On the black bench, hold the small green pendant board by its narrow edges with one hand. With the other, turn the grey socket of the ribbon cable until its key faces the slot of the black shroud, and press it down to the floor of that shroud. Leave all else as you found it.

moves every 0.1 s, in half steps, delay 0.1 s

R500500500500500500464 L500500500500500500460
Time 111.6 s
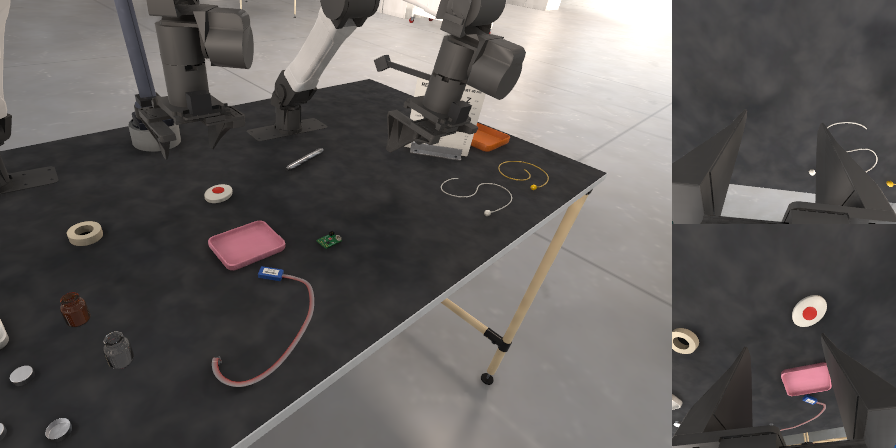C536 R444581403498600501579501561075 L539581427498600500580502561071

R502496496501498494500 L498504486496504500460
R502488492503492486500 L497512462491512500463
R505488482502484479500 L492518433484522501500
R507490472500474469500 L485522402476532499500
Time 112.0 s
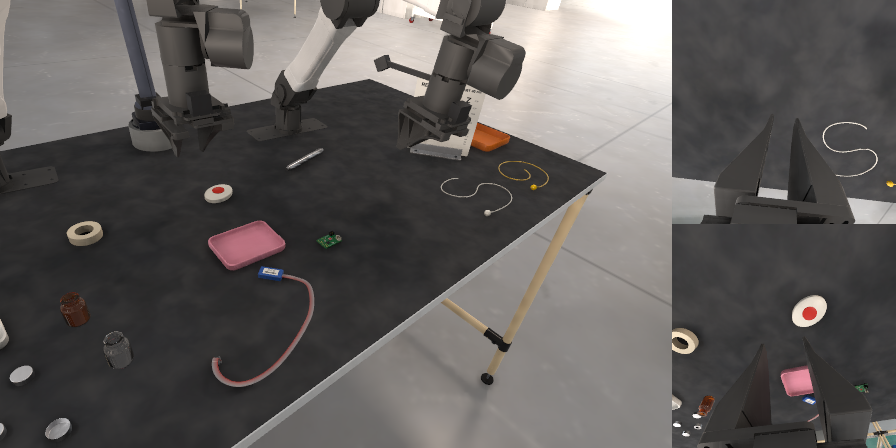C536 R443581402500600502578499563039 L538581424498600498581503558022

R514490460498466461500 L475522377469542500500
R519494454493460456500 L468522365467548499500
R523498451490456454500 L461520361464550500500
R526500450485454454500 L455516360464552500500
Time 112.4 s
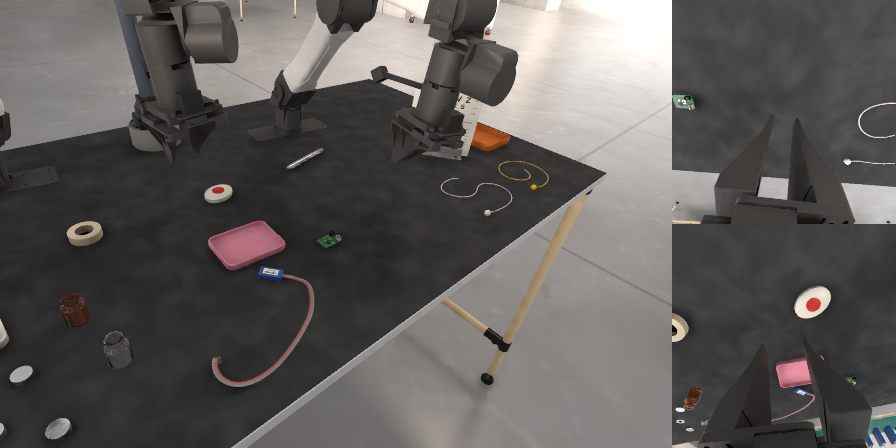C536 R443581397512599501569491572039 L534583411498599488590507543022

R528500449483454453500 L449514364464552500500
R529496448481454454500 L442514367464552500500
R528494445479454453500 L439514370463552501500
R527492444476456454500 L434512370463552501500
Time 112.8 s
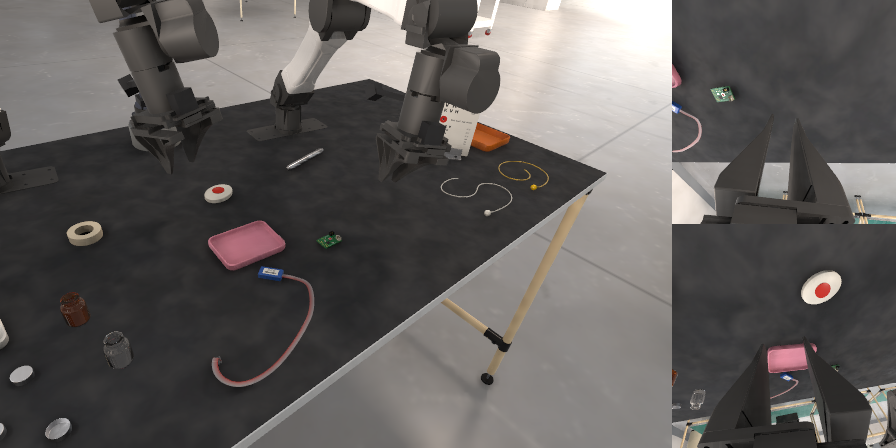C536 R444583391528596498554486583039 L526584394495597475597511522022

R527490444472456454500 L431512372463552501500
R524488445468456457500 L425512374463552501500
R524486445467458459500 L416510378463552501500
R522484444465458459500 L411508380463552501500
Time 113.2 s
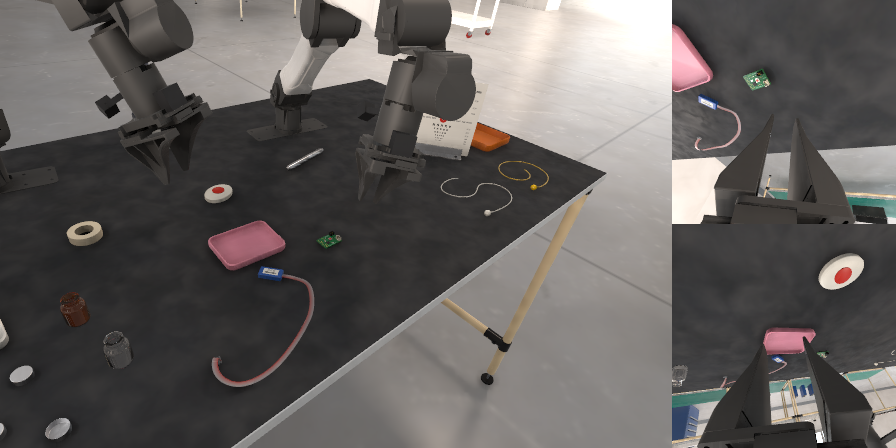C536 R445584384543590494537489592039 L516584380488592463599512499022

R520484447467464463500 L407504383463552501500
R517484455471470469500 L404500385463552501500
R517484466477476475500 L404504390463552501500
L404510394465550502500
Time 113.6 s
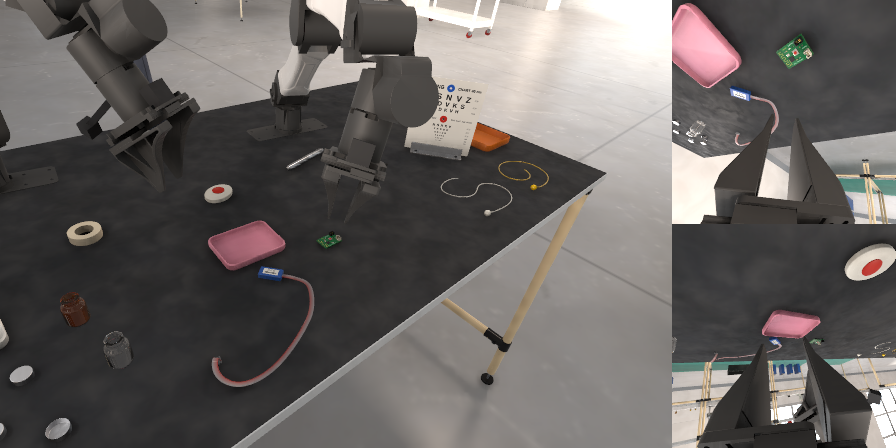C536 R446583378554583490523497597039 L503584366479586454597510476022

L412522396468548501500
L422534397468546501500
L430544399470544501500
L436548406470544501500
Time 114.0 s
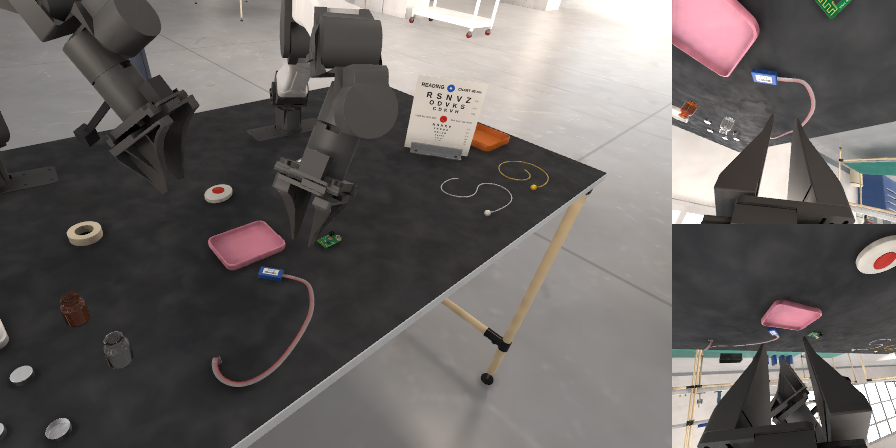C536 R447583377558581489519499598039 L491587352469579448589505455022

L443544419473540500500
L451536434478534500500
L460524450481526502500
hold
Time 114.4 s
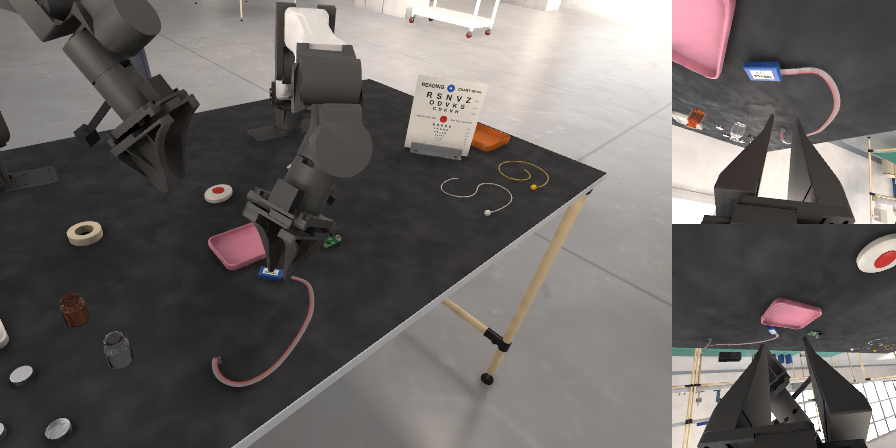C536 R447583377558581489519500598039 L485592346463576447583502444022

hold
hold
L491506482
hold
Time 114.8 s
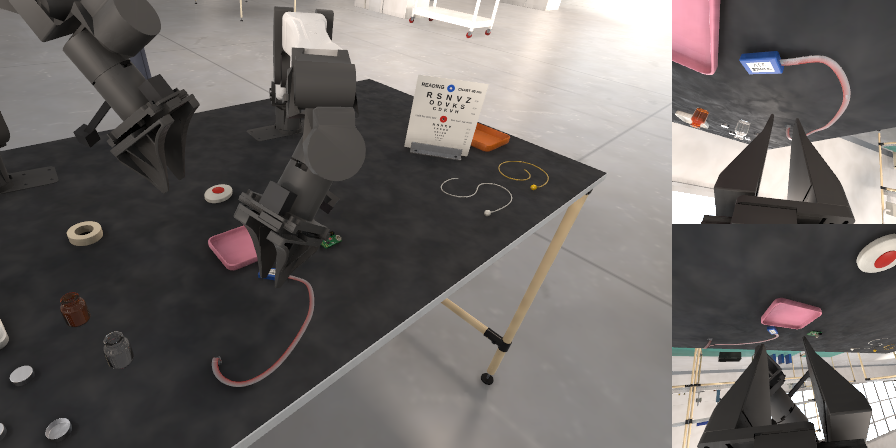C536 R447583377558581489519500598039 L484592344461574446581500442022

R499492497498498495485
R506496488499504497500 L497506496497508501500
R516500470499514502500 L505504512500512500500
R530502446498526504500 L512492529496520498500
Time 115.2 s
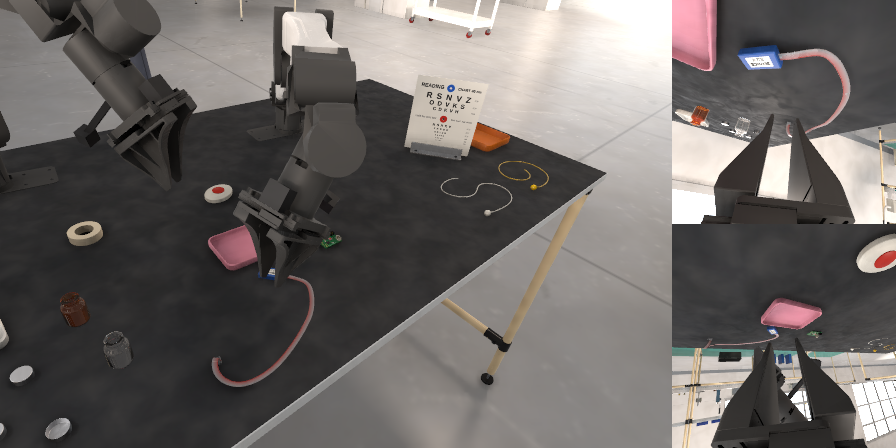C536 R447583376558581488520500598024 L485591343461574445581499441022

R548506419498540504500 L516478544493530496500
R562508397498550504500 L521466556489538495500
R560508383496556503500 L528438550479544494500
R557510376497560501500 L527426543472546493500
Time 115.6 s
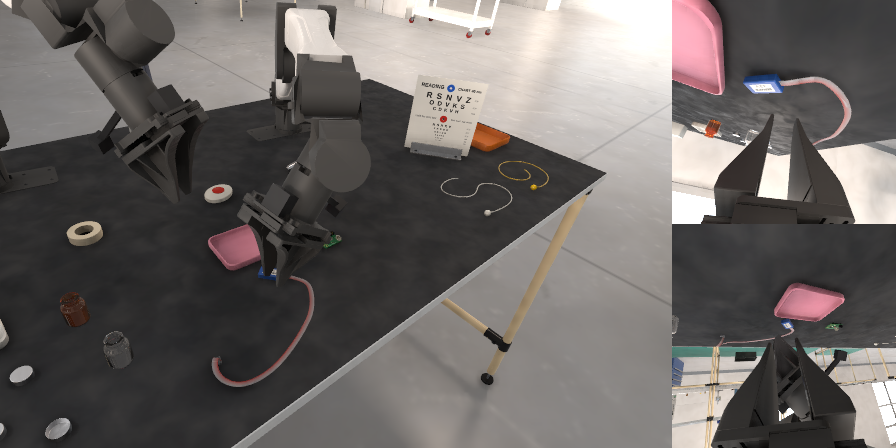C536 R457583363554581477538501592024 L488593350455575451572498431022

R551516371496562500500 L519434546472548493500
R544524370496562500500 L510450546476546494500
R538534369497562501500 L501464541479540496500
R531540370497562501500 L497474532485532499500
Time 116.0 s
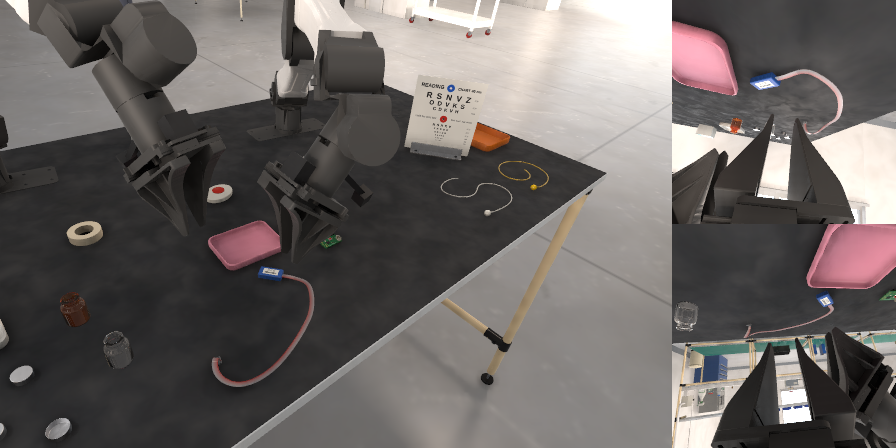C536 R464585348548580464558502582024 L491588355451572452561489421022

R527542372496560500500
R522544379496558500500
R519546393496552500500
R517550405497548501500
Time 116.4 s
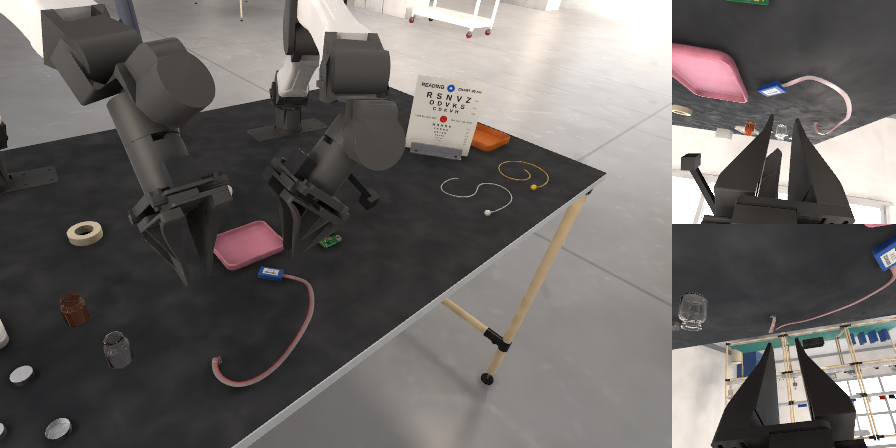C536 R469590331540578452576502565024 L491589356447572454555487417022

R515554418499542502500
R511552431499538502500
R505548446499532502500
R498540461
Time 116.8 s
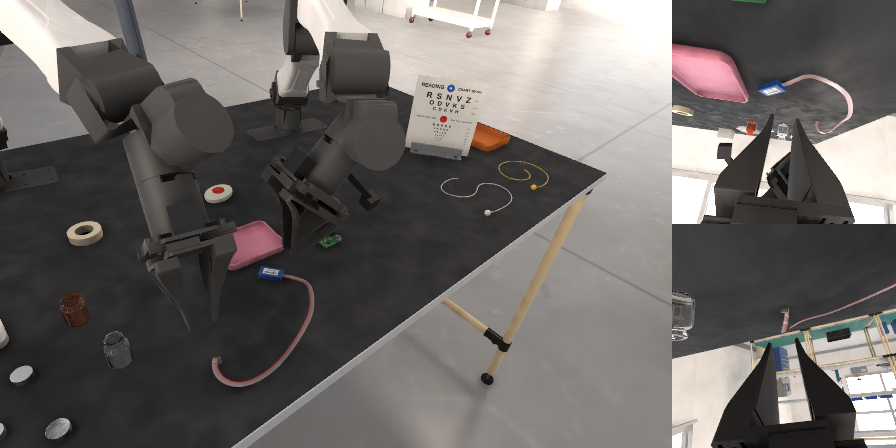C536 R473596321532577445586502551024 L490589356447571454554487417022

hold
hold
hold
hold
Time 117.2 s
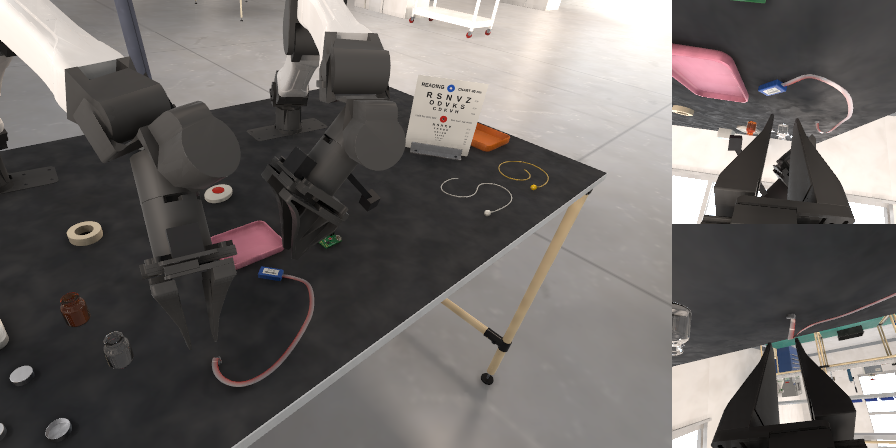C536 R473598320530577444587502549024 L490589356447571454554487417022

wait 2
R498516490503502504500
R503520490504496505500
R508526484504494505500
R513536480
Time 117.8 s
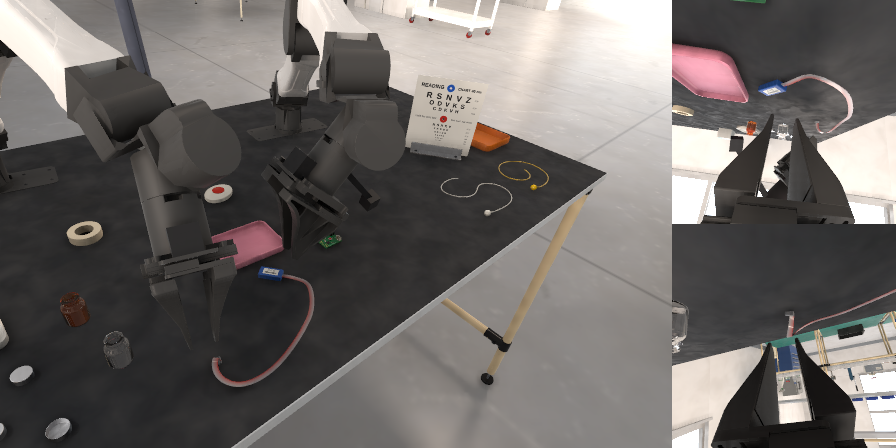C536 R474597319530577443587501549024 L490589356447571454554487417022

R514542478506492505500
R514546478
R510542480506492505500
R507536486
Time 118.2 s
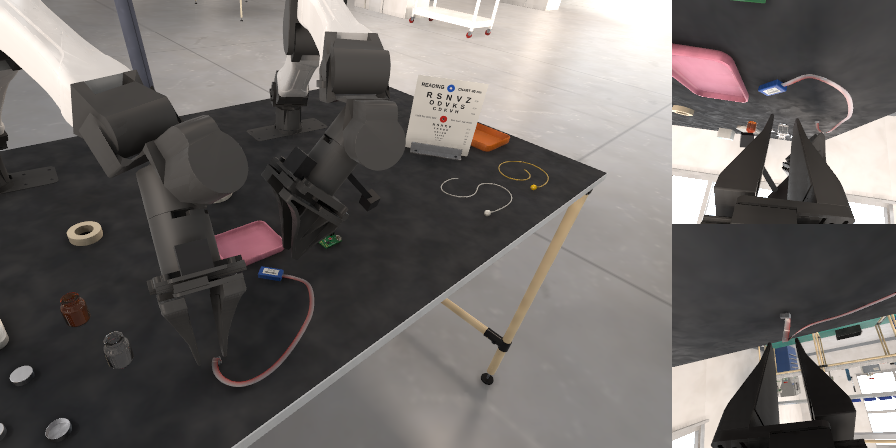C536 R476601316531577445586501550024 L490589356447571454554487417022

R503528490
hold
hold
hold
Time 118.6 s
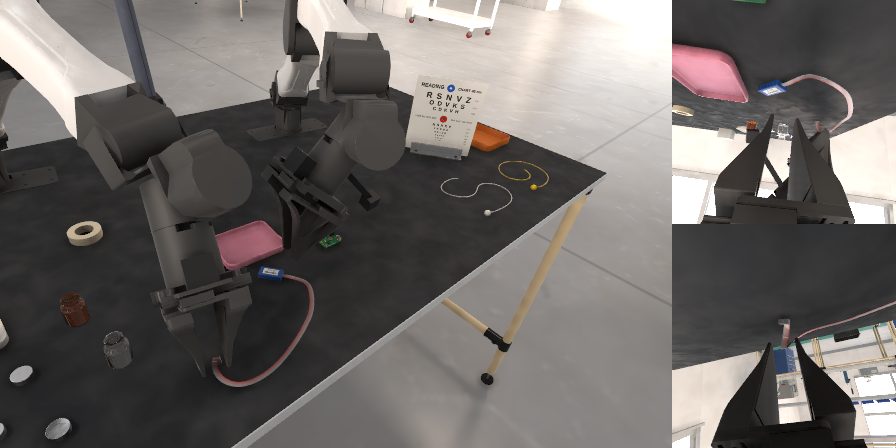C536 R477602315532577445586501552024 L490589356447571454554487417022

hold
R495520497504498506497
hold
R495520497502498505497
hold
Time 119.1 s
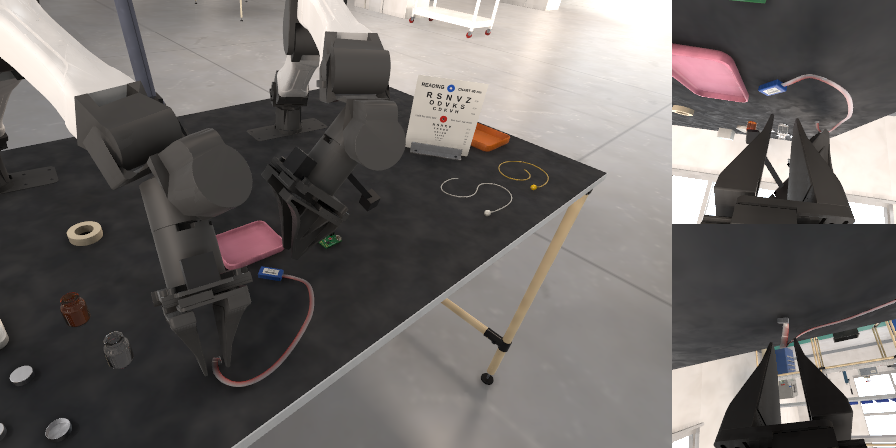C536 R477602315532578446585501552018 L490589356447571454554487417022

R495520497502498505497
hold
R495522497504498505497
hold
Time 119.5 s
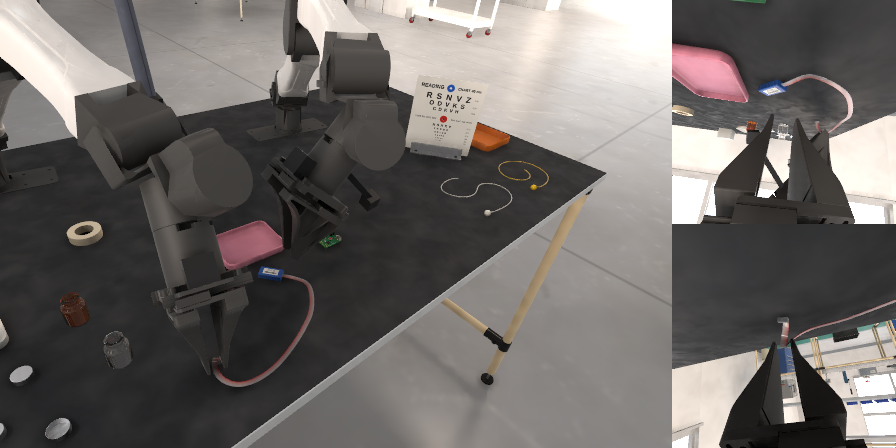C536 R477601315532577446585501552012 L490589356447571454554487417022

R495522497504498505497
hold
R495520497502498505497
hold
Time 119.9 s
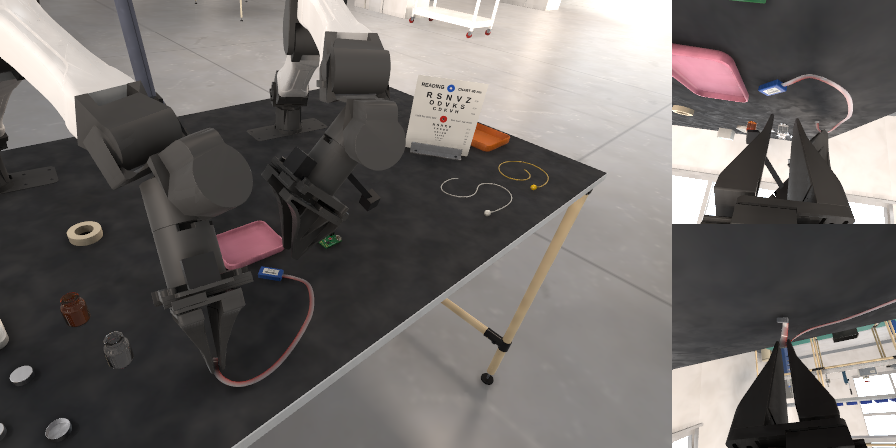C536 R478602315532578446585501552001 L490589356447571454554487417022

R495520497502498505497
hold
hold
hold
R503506511502494501500
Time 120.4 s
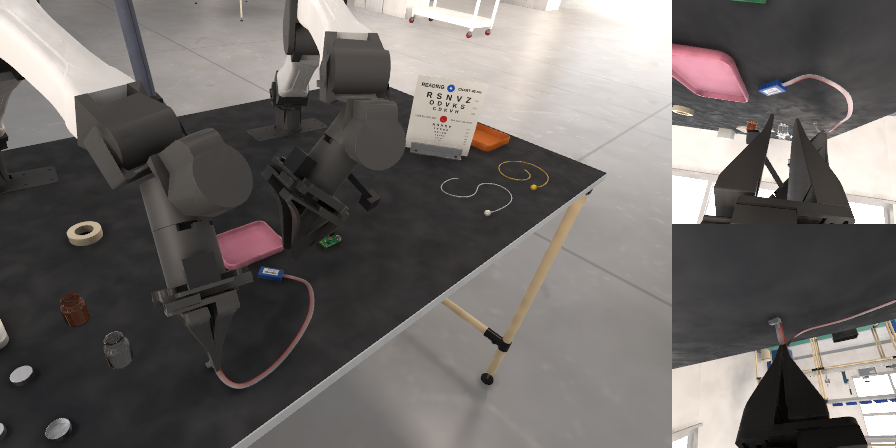C536 R477602315532578446585501552000 L490589356447571454554487417022

R511490526499490497500
R518478543497484496500
R520468557498480495500
R523458573496474494500
R529446580496472491500
